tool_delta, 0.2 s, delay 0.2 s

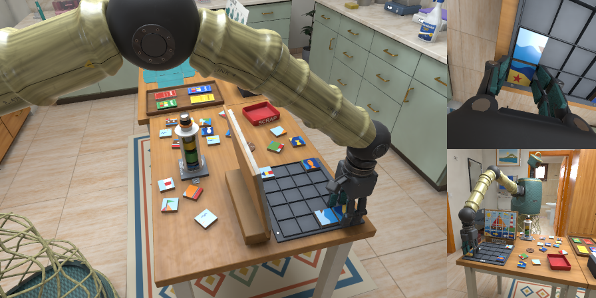R 282 620 486, 0 100 0, -21 0 98, 55. Base. Camera 653, -4 63 77, 100 6 0

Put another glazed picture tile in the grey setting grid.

R522507446500500500500 B500500500
